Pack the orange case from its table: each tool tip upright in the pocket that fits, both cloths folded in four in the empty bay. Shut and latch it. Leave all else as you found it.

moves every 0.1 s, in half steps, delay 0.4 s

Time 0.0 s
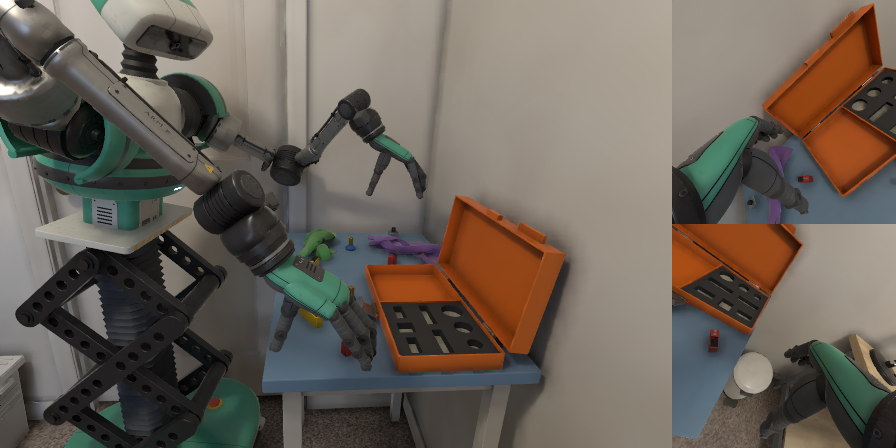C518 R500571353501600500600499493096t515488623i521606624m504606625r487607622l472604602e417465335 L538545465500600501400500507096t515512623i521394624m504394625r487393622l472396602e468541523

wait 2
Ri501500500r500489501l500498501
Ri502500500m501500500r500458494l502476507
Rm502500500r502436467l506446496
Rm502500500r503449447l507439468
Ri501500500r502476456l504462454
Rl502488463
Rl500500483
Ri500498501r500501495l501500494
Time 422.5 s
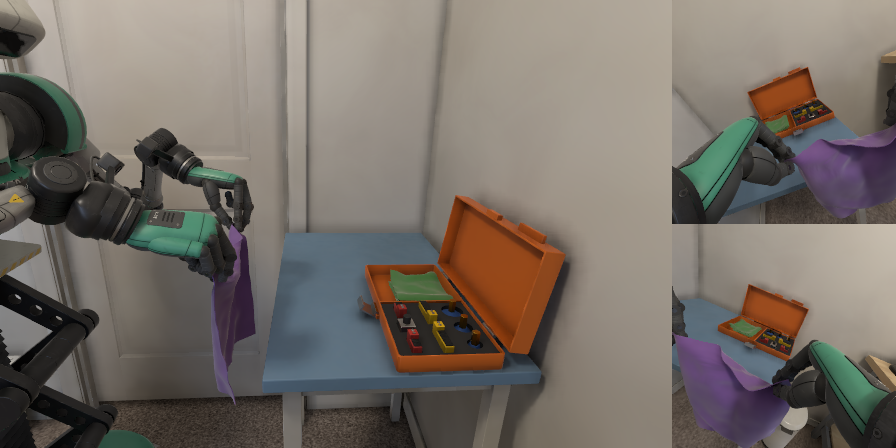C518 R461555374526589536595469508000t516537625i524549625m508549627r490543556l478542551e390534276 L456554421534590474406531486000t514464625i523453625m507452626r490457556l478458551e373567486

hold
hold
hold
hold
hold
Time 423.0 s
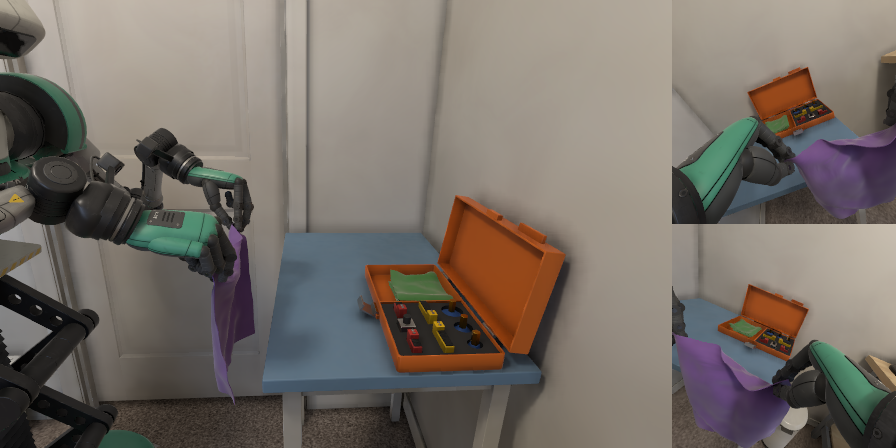C518 R461555374526589536595469508000t516537625i524549625m508549627r490543556l478542551e390534276 L456554421534590474406531486000t514464625i523453625m507452626r490457556l478458551e373567486

hold
hold
hold
hold
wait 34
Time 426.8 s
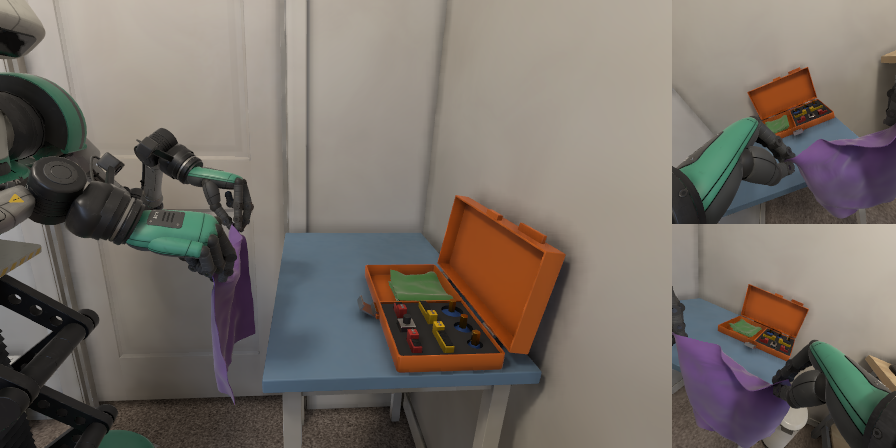C518 R461555374526589536595469508000t516537625i524549625m508549627r490543556l478542551e390534276 L456554421534590474406531486000t514464625i523453625m507452626r490457556l478458551e373567486

hold
hold
hold
hold
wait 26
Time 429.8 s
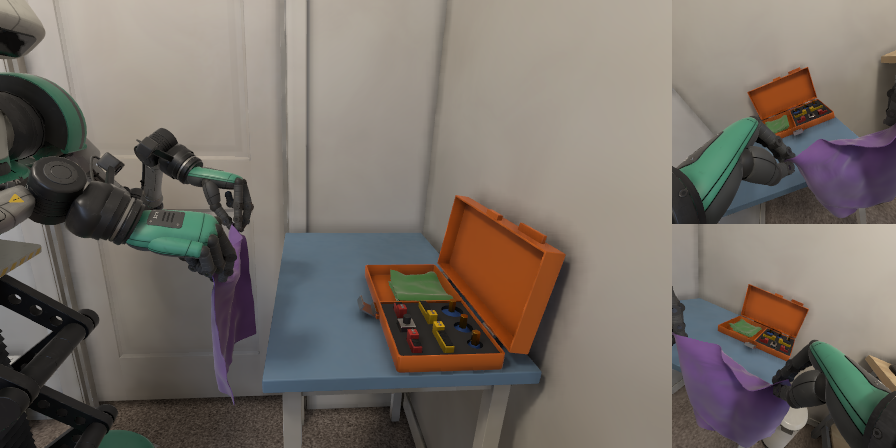C518 R461555374526589536595469508000t516537625i524549625m508549627r490543556l478542551e390534276 L456554421534590474406531486000t514464625i523453625m507452626r490457556l478458551e373567486

hold
hold
hold
hold
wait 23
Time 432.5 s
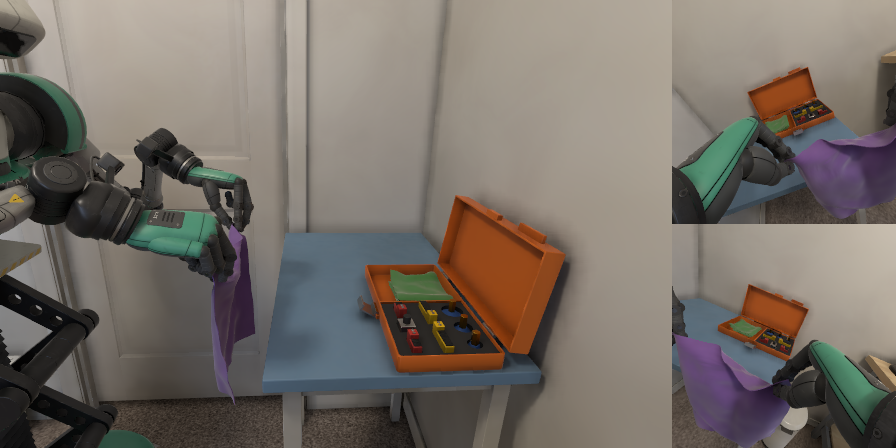C518 R461555374526589536595469508000t516537625i524549625m508549627r490543556l478542551e390534276 L456554421534590474406531486000t514464625i523453625m507452626r490457556l478458551e373567486

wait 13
R504504498502500500500 L504502498
R508512494502500502500 L508508498502500502500
R513520489504498504500 L514514495502500504500
R519526487508498506500 L522516495500500504500
R525528484508498506500 L528518492500502504500
R531524484508498504500 L532516492502502504500
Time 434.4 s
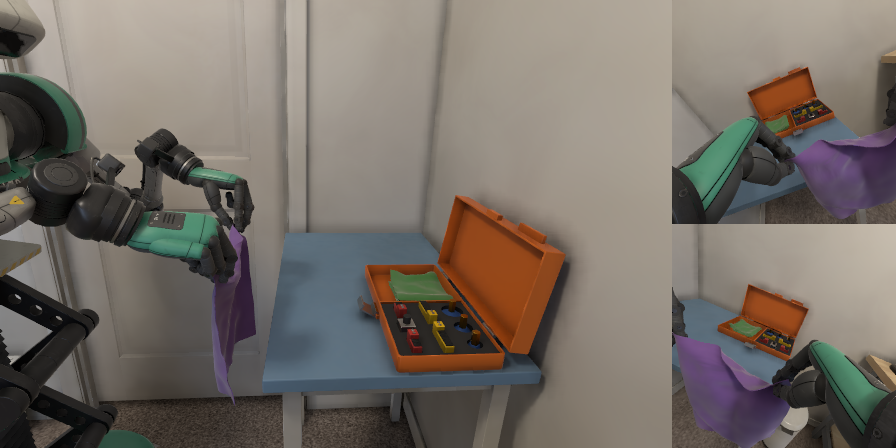C518 R461556374526589537595469508000t516537625i524549625m508549627r490543556l478542551e390534276 L456554421534590474406531486000t514464625i523453625m507452626r490457556l478458551e373567486

R537518484508498504500 L538512492502500504500
R543512483506498504500 L544506491502498504500
R545510483506498504500 L547504489502498504500
R545508483506498504500 L547504489502500502500
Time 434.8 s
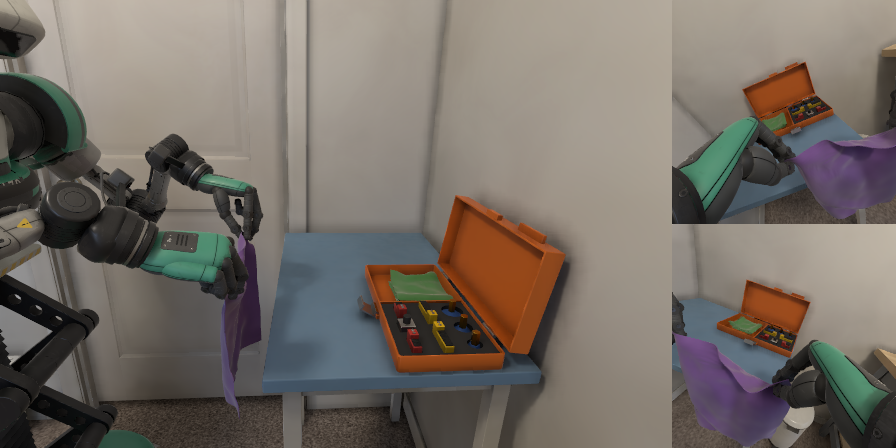C518 R466561371522588542596472508000t516537625i524549625m508549627r490543556l478542551e388533275 L461558420530592474405528487000t514464625i523453625m507452626r490457556l478458551e375567484

R543506485504498504500 L548504491502500502500
R543504489504500502500 L546502493502500502500
R544504493504500502500 L544502495502500502500
R542504495502500504500 L544504497502500502500
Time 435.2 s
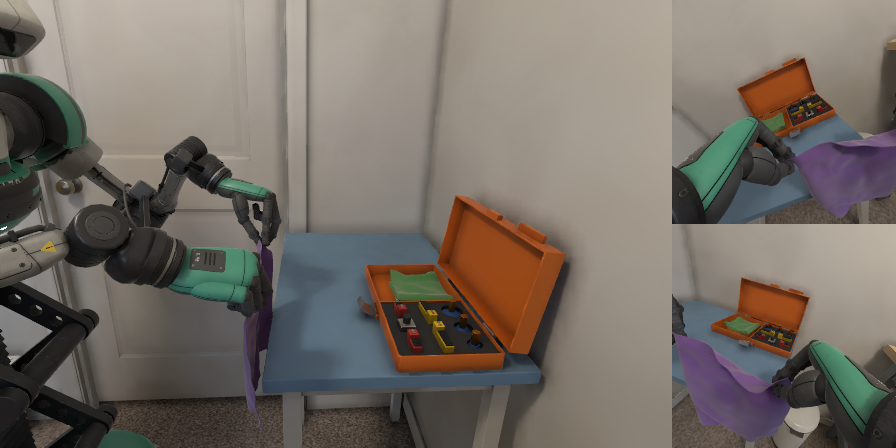C518 R475564367519586547596475508000t516537625i524549625m508549627r490543556l478542551e389534275 L470560418528593476404525487000t514464625i523453625m507452626r490457556l478458551e382566479

R542502495502500504500 L544504497500502502500
R542502495e523504515 L544502497500502502500
R540504498502500502500 L542502499500500502500
R538504498 L542504499500500502500
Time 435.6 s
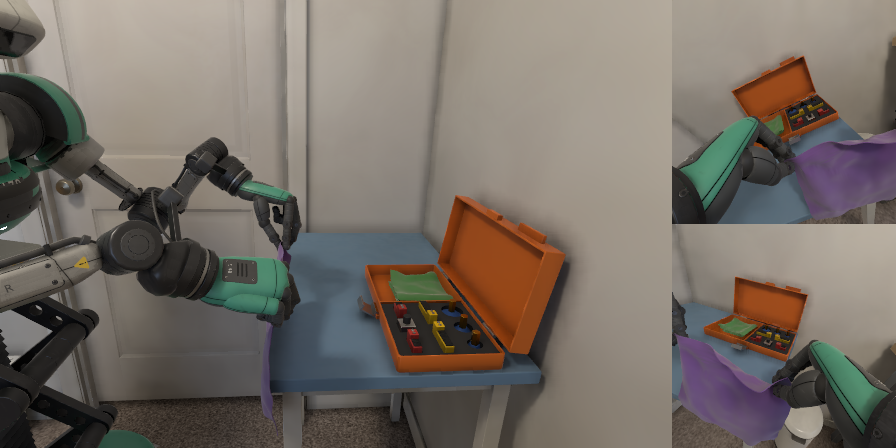C518 R484565365516585549597477508000t516537625i524549625m508549627r490543556l478542551e392536278 L480561417526594478404523487000t514464625i523453625m507452626r490457556l478458551e388564475

R536504500 L540504500e522482493
R534504500500500500500 L536506500
R532506502 L534508504
R532506502 L534508504
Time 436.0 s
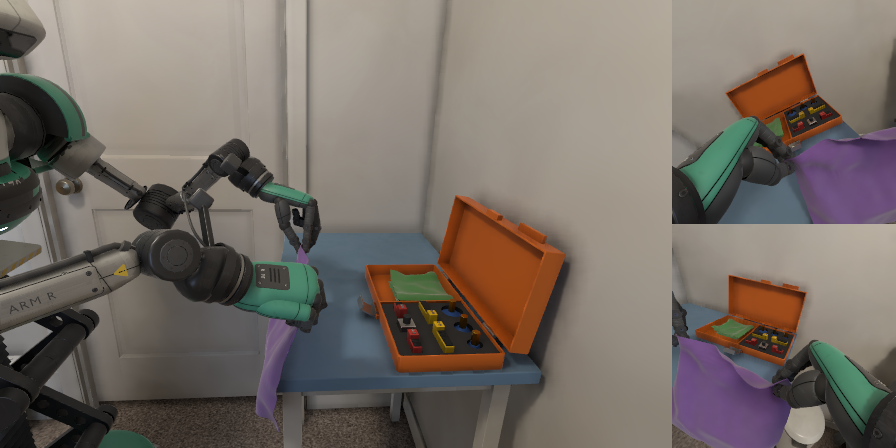C518 R493566365514585551597479508000t516537625i524549625m508549627r490543556l478542551e397538282 L490562416523595478403521488000t514464625i523453625m507452626r490457556l478458551e394561471

R532508502 L532508502
R532506502 L532506502
R530506502 L532506502
R528504502 L530506502e516480497
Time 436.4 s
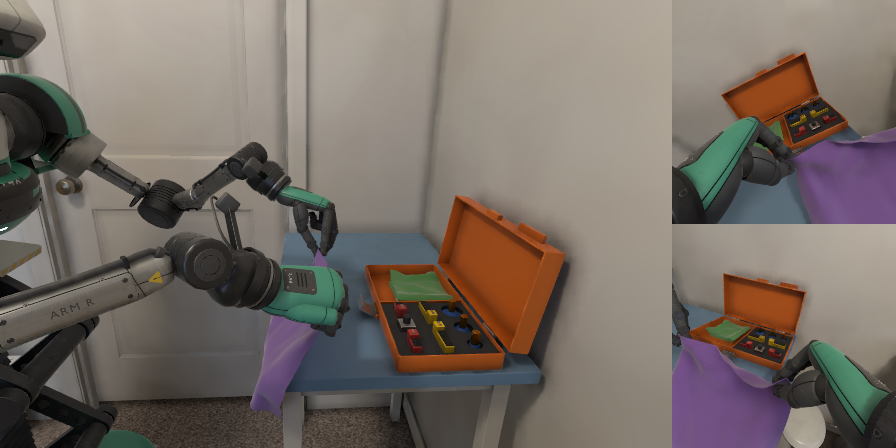C518 R501568365514585551597479508000t516537625i524549625m508549627r490543556l478542551e402540286 L498564417523595478403521488000t514464625i523453625m507452626r490457556l478458551e398558469

R520502503 L522504501e514478507
R512502501 L514502503e509484509
R506502500
hold
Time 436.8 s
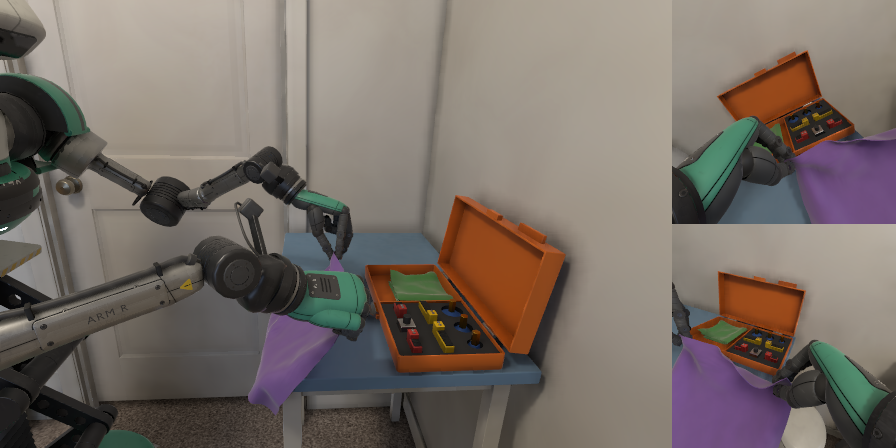C518 R507569365513585551598480508000t516537625i524549625m508549627r490543556l478542551e406541291 L505565417523595478403521488000t514464625i523453625m507452626r490457556l478458551e401555466

hold
hold
hold
L500500500
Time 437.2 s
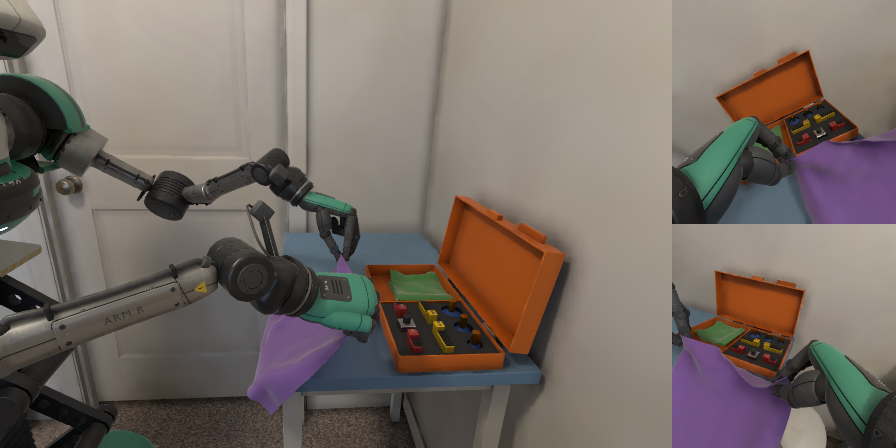C518 R510570366514585551598479508000t516537625i524549625m508549627r490543556l478542551e408541293 L508566417523595478403521488000t514464625i523453625m507452626r490457556l478458551e403552467

hold
hold
hold
R502498500 L502498500
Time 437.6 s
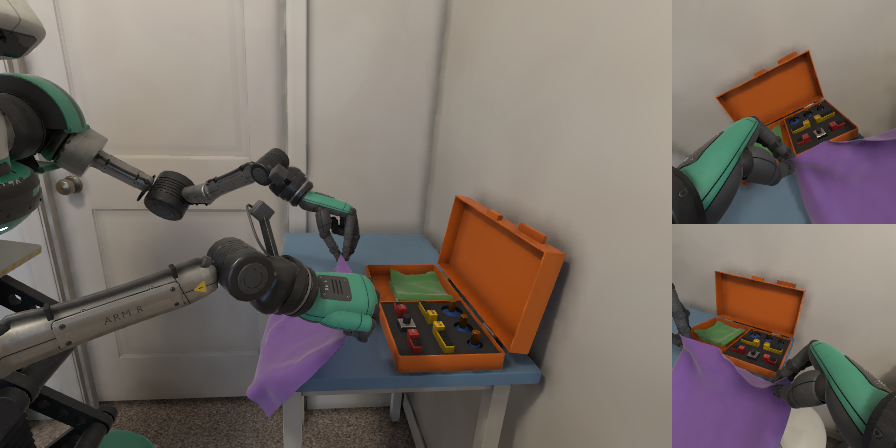C518 R510570366514585551597479508000t516537625i524549625m508549627r490543556l478542551e408541293 L508566417523595478403521488000t514464625i523453625m507452626r490457556l478458551e403552467

R508498502 L506498502
R514498503 L514498501500500502500
R518498503500500502500 L518498501
R522498501 L520498501500502502500
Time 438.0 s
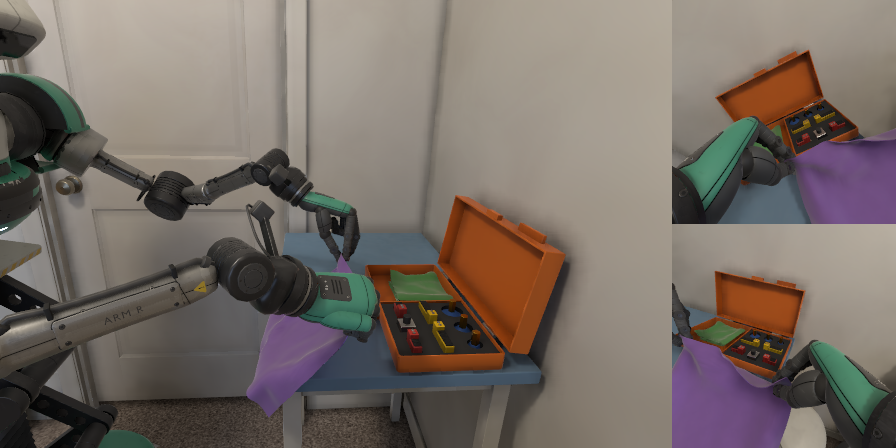C518 R510570366514585551597479508000t516537625i524549625m508549627r490543556l478542551e408541293 L508566417523595478403521488000t514464625i523453625m507452626r490457556l478458551e403552467

R524498501500500502500 L522498503
R526496500500500502500 L522498503500500502500
R524496503 L522496501
R524496503 L522496501500500502500
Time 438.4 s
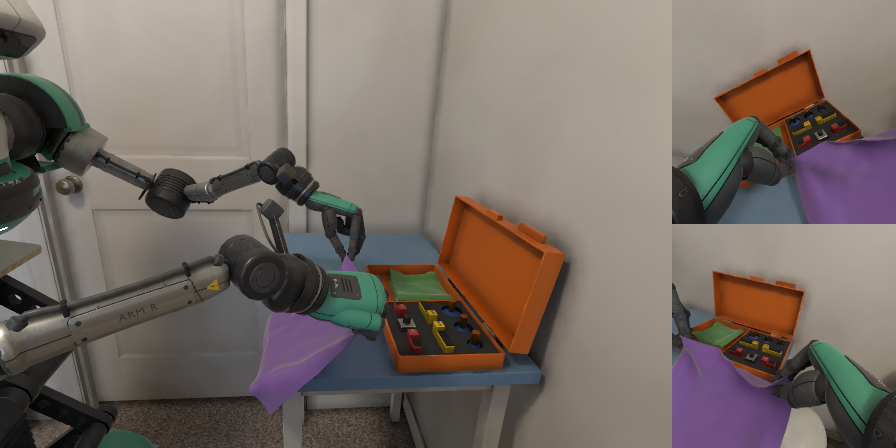C518 R513569366513585551598480508000t516537625i524549625m508549627r490543556l478542551e410541295 L511566418522595478403520488000t514464625i523453625m507452626r490457556l478458551e405550466

R520498503500500502500 L520498501
R516498501 L514498501
R510498501 L510498501
R504498500
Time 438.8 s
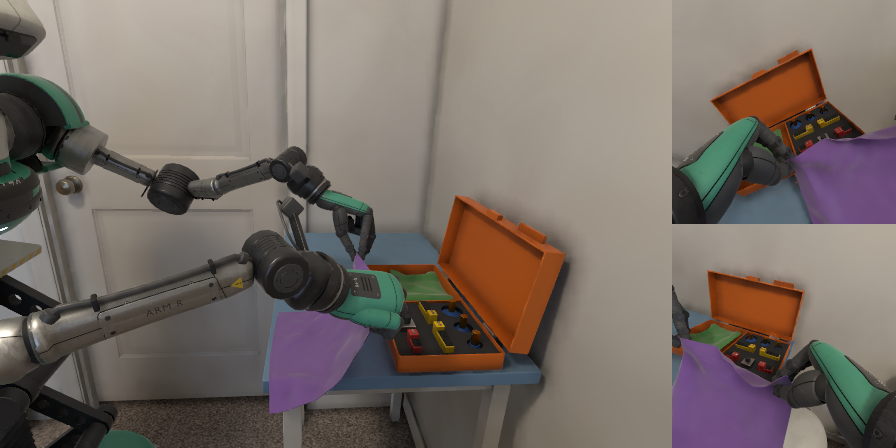C518 R519569367512585551598481508000t516537625i524549625m508549627r490543556l478542551e414541299 L516565418521595478402518489000t514464625i523453625m507452626r490457556l478458551e408547463

hold
R500498500
hold
hold
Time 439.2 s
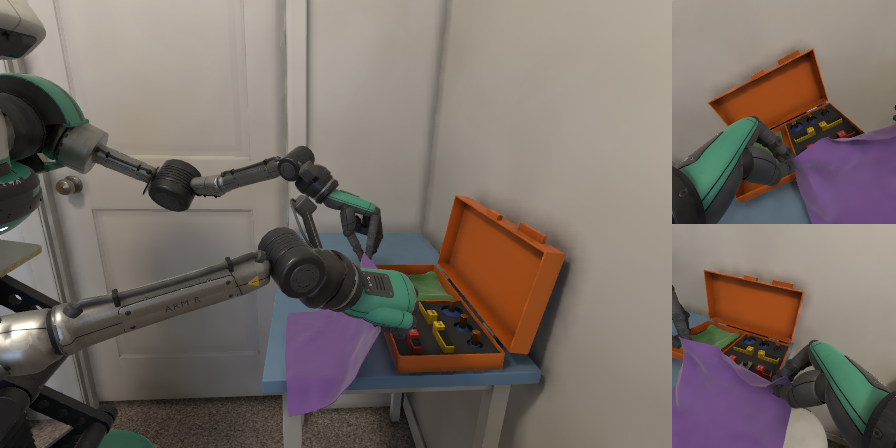C518 R522569367511585551598482509000t516537625i524549625m508549627r490543556l478542551e416540303 L519565418520595478402518489000t514464625i523453625m507452626r490457556l478458551e410544461

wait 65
R498502500 L496502500
R494506498500500498500 L494508500500500498500
R492512496502500496500 L490514501500500496500
R488518497504500494500 L486516499500502494500
R486520497506500492500 L480520499502502492500
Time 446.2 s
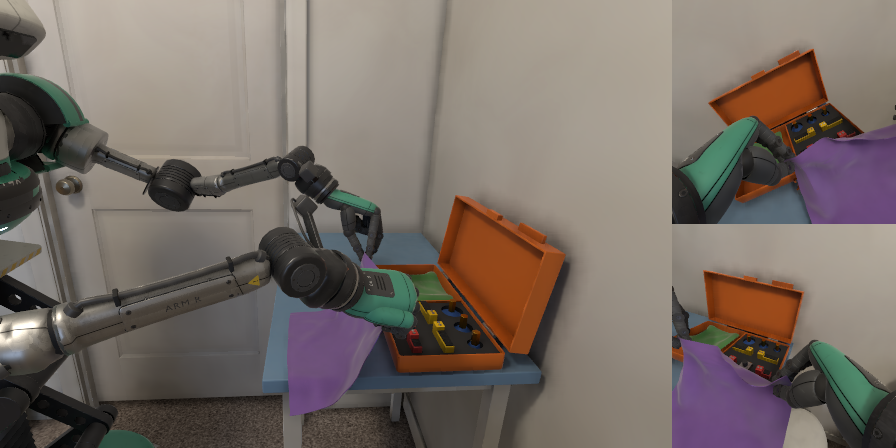C518 R522569367511585551598482508000t516537625i524549625m508549627r490543556l478542551e417540303 L519565418520595478402518489000t514464625i523453625m507452626r490457556l478458551e410544461

R484520497506498492500 L478520499501502490500
R480516495505498490500e477508477 L474518498501502488500
R476512493505498486500 L472514500501500486500
R472510496507498484500 L468508498501502484500
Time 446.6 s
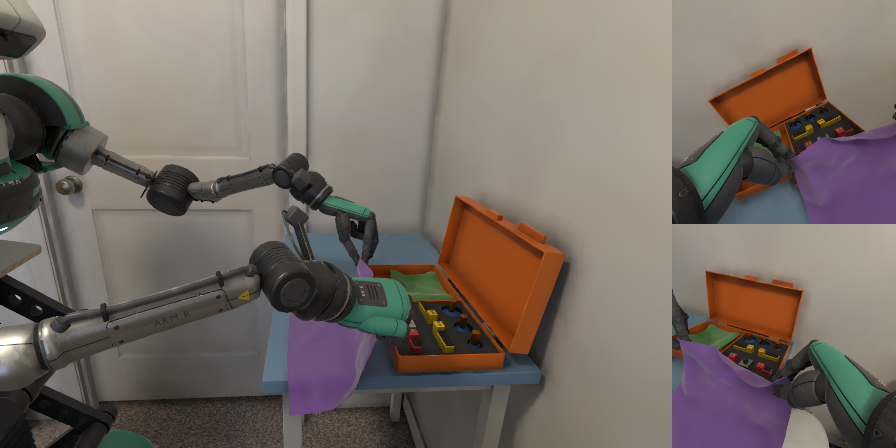C518 R520572366514584553597479508000t516537625i524549625m508549627r490543556l478542551e414542301 L517568418523595478403521489000t514464625i523453625m507452626r490457556l478458551e408547462

R470508496507498484500 L464506498501502484500
R468506496507498482500 L464506498501500482500
R468508496507498482500 L464508498501500482500
R470510498507498484500 L466510496501502484500e463526522
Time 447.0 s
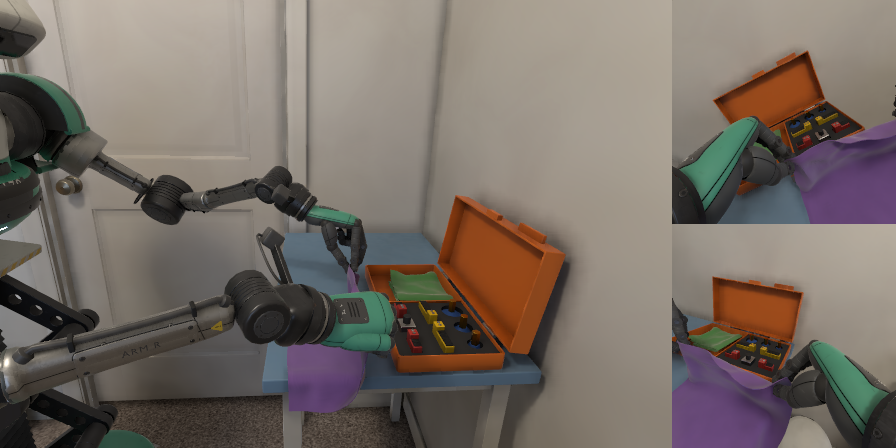C518 R516575365521580556595469508000t516537625i524549625m508549627r490543556l478542551e409544296 L511572418532592479405531491000t514464625i523453625m507452626r490457556l478458551e402554466

R470510496507498486500 L466512496501502484500
R470512498505498486500 L466514498501500486500
R472512496505498486500 L466514500501500486500
R470514498505498486500 L468514498501500486500
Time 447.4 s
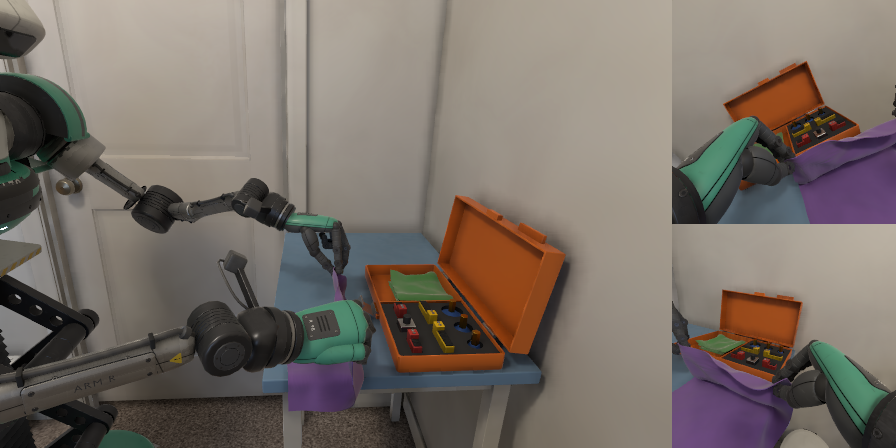C518 R510577364530574560590457508000t515537625i524549625m508549627r490543556l478542551e401547291 L504573417544588479410543492000t514464625i523453625m507452626r490457556l478458551e393562471

R472514498505498486500 L470516498501500486500
R474514498505496488500 L472516498501498486500
R478514497503498488500 L474518500501498488500
R480516497503498488500 L478518499501500488500
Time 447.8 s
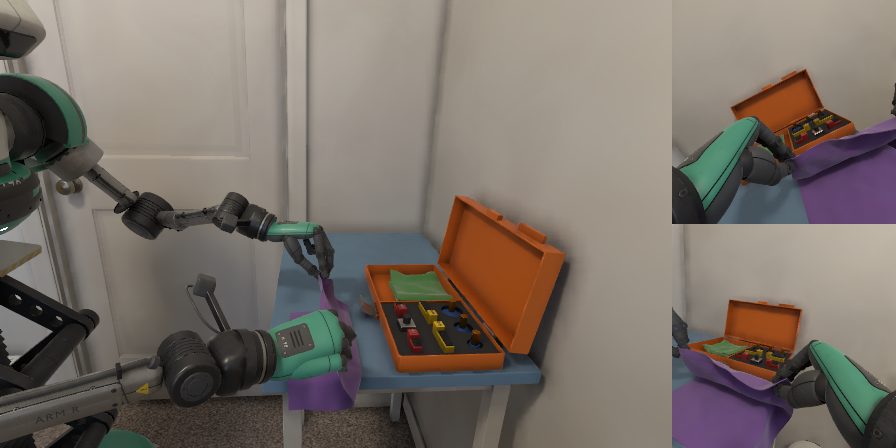C518 R504579364538568563584447507000t515537625i524549625m508549627r490543556l478542551e395550288 L497576417553582480415553493000t514464625i523453625m507452626r490457556l478458551e385567474

R480518499503498490500 L480518499501500490500
R484516497503498490500 L480518499499500490500
R482518499503498490500 L480520497499500490500
R484516497503498490500 L482518499502500492500
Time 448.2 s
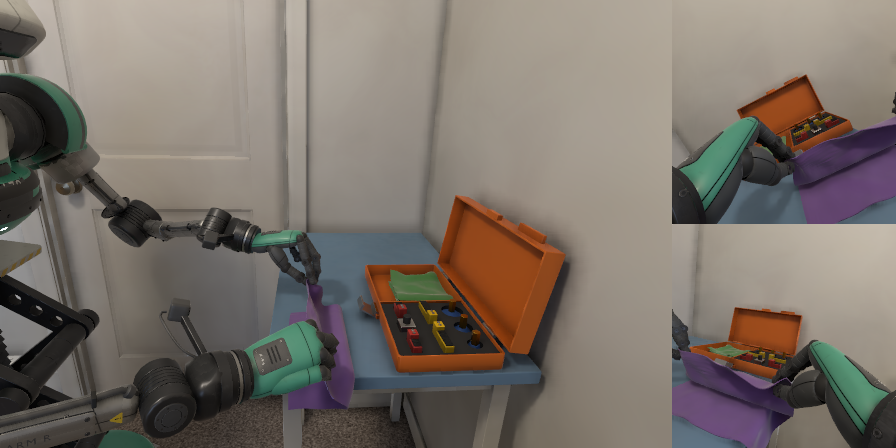C518 R499582363543562566579439506000t515537625i524549625m508549627r490543556l478542551e390552286 L491580416561577481421561493000t514464625i523453625m507452626r490457556l478458551e376572474

R484514499504498492500 L484516499502500492500e476508493
R488510499502498494500 L488512499500500494500e480506495
R492506498500500496500 L492508498500500496500e486506495
R496504498500500498500 L496504500e494504496
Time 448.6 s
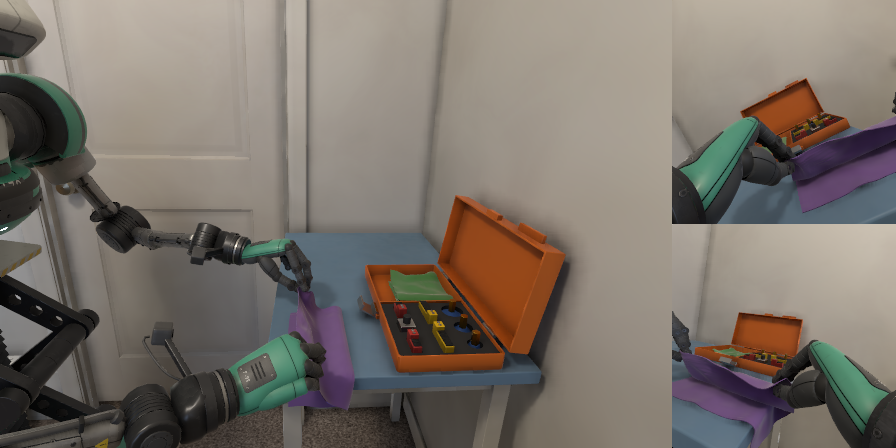C518 R495586363547557568574433506000t515537625i524549625m508549627r490543556l478542551e387553285 L487584416566572481426567494000t514464625i523453625m507452626r490457556l478458551e369576472

Le498502500
hold
hold
hold
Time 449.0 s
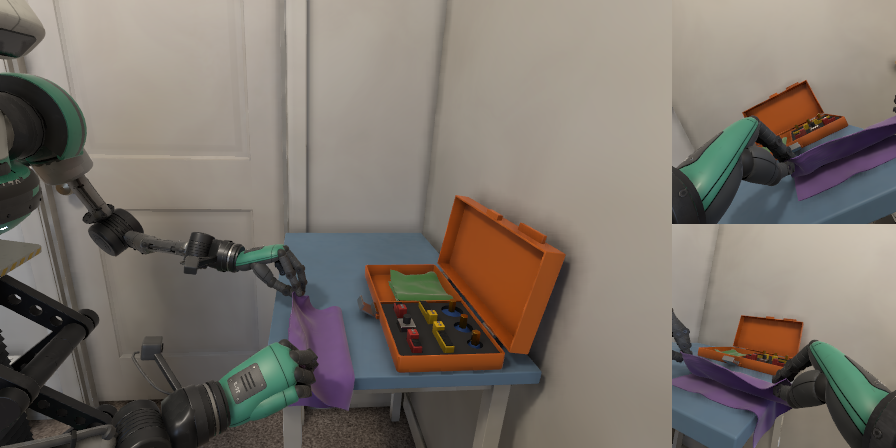C518 R493588362549554568571429506000t515537625i524549625m508549627r490543556l478542551e386553285 L485586415569570481428569494000t514464625i523453625m507452626r490457556l478458551e365577471

hold
hold
hold
hold
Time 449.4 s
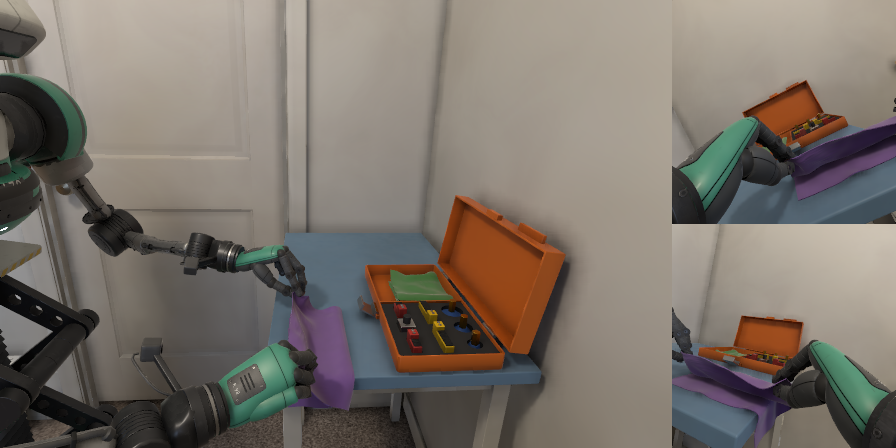C518 R493588362548554569570429506000t515537625i524549625m508549627r490543556l478542551e386554285 L485586415569570481428569494000t514464625i523453625m507452626r490457556l478458551e364578471

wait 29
R504496502500500502500 L504496500500500502500
R510492501498502504500 L510492499500500504500
R516486503496502508500 L518486501500500508500
R520484503497502512500 L524480503499500512500
R526478502497502514500 L528476502499500514500
R528478504497502514500 L530476502499500514500
R528478504495502514500 L532476502499500514500
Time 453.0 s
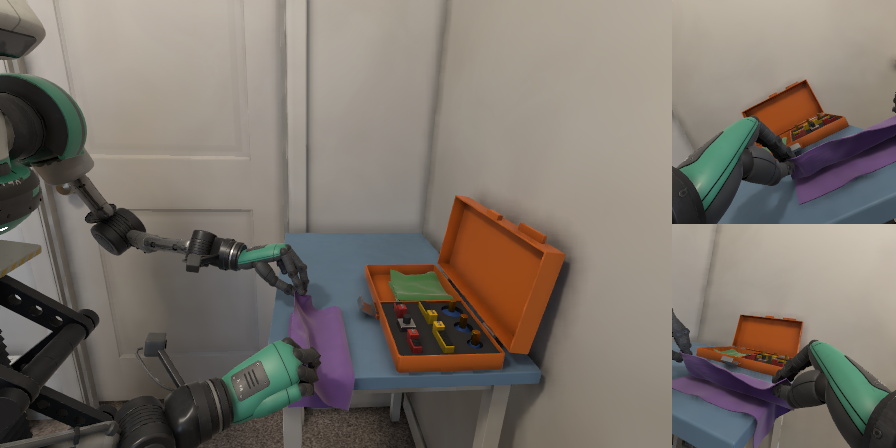C518 R494587363548556568572431506000t515537625i524549625m508549627r490543556l478542551e386554285 L486585415568571481427568494000t514464625i523453625m507452626r490457556l478458551e366577471

R528478504495502516500 L532476502499502514500
R530480502495502516500 L534478502499502516500
R530482502495504516500 L534480502499500516500
R532486504495504516500 L536482502499500516500e546468497
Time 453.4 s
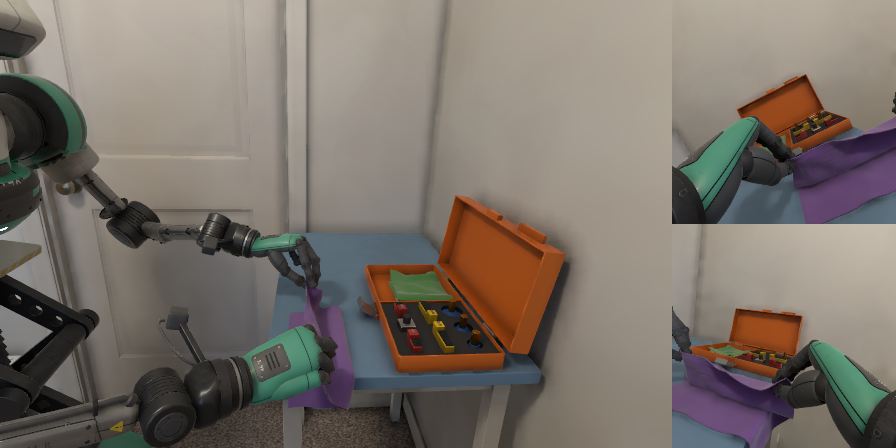C518 R500583363542562566579439507000t515537625i524549625m508549627r490543556l478542551e390552286 L493580416560577481420560493000t514464625i523453625m507452626r490457556l478458551e375573473

R532488504495502516500 L536486502499500516500e546466495
R534488504493502514500 L538488504499500516500
R534490504493502514500 L538488504499500516500
R532490504495502514500 L536488502499500514500
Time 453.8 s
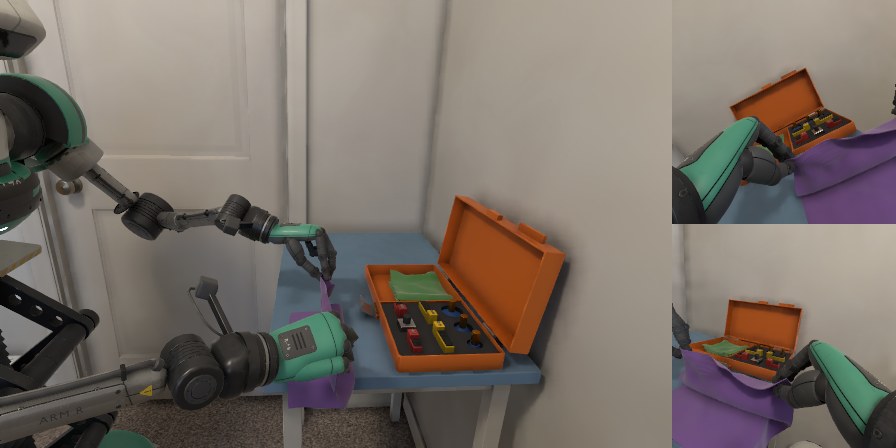C518 R506579364535569563586450507000t515537625i524549625m508549627r490543556l478542551e396549288 L500576417551584480414550493000t514464625i523453625m507452626r490457556l478458551e385567473

R532492504495502514500 L534492502499500514500
R530498502495502512500 L532498502499500512500
R528502502497502510500 L530500502499500510500
R524504501496500508500 L526504502498500508500
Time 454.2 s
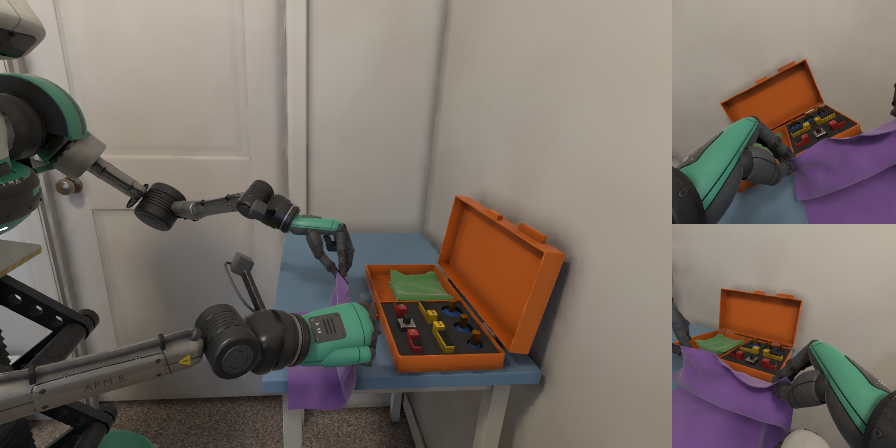C518 R513577365528575560591460508000t515537625i524549625m508549627r490543556l478542551e404546291 L508574417540589479409540492000t514464625i523453625m507452626r490457556l478458551e395560471

R522504501496500506500 L520504503498500508500
R516502501498500504500 L514502501
R510502501498502504500 L510500501500500502500
L504500500
